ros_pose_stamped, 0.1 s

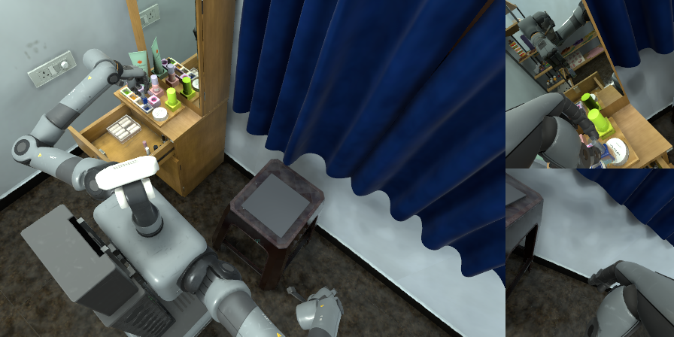R 338 -469 132, 0 0 -100, 97 -25 0, 96, tips 17 -13 122, 29 106 123, 6 107 125, -18 107 121. L 392 538 358, 3 -12 -99, -100 -7 -3, 1, tips 16 -34 123, 24 -58 125, 6 -45 63, -14 -42 56. Base. Camera -47 -330 1365, 43 28 -86, 68 -72 11
right_pose: {position: {x: 0.3381, y: -0.4691, z: 0.1317}, orientation: {x: -0.790, y: -0.613, z: 0.000, w: 0.003}}
right_gripper: {position: 0.0960}
right_thumb: {thumb_x: 0.0168, thumb_y: -0.0127, thumb_z: 0.1219}
right_index: {index_x: 0.0291, index_y: 0.1060, index_z: 0.1235}
right_middle: {middle_x: 0.0056, middle_y: 0.1070, middle_z: 0.1246}
right_ring: {ring_x: -0.0180, ring_y: 0.1068, ring_z: 0.1211}
left_pose: {position: {x: 0.3915, y: 0.5382, z: 0.3580}, orientation: {x: 0.730, y: -0.680, z: 0.053, w: 0.032}}
left_gripper: {position: 0.0009}
left_thumb: {thumb_x: 0.0161, thumb_y: -0.0342, thumb_z: 0.1231}
left_index: {index_x: 0.0245, index_y: -0.0580, index_z: 0.1247}
left_middle: {middle_x: 0.0056, middle_y: -0.0451, middle_z: 0.0630}
left_ring: {ring_x: -0.0135, ring_y: -0.0425, ring_z: 0.0563}
base: {forward: 0.0000, left: 0.0000, turn_left: 0.000}

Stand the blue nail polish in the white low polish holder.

right_pose: {position: {x: 0.3383, y: -0.4689, z: 0.1318}, orientation: {x: -0.790, y: -0.613, z: 0.000, w: 0.003}}
left_pose: {position: {x: 0.4171, y: 0.5751, z: 0.3449}, orientation: {x: 0.736, y: -0.674, z: 0.059, w: 0.030}}
left_gripper: {position: 0.0000}
left_thumb: {thumb_x: 0.0186, thumb_y: -0.0422, thumb_z: 0.1211}
left_index: {index_x: 0.0235, index_y: -0.0501, index_z: 0.1221}
left_middle: {middle_x: 0.0056, middle_y: -0.0451, middle_z: 0.0629}
left_ring: {ring_x: -0.0134, ring_y: -0.0425, ring_z: 0.0562}
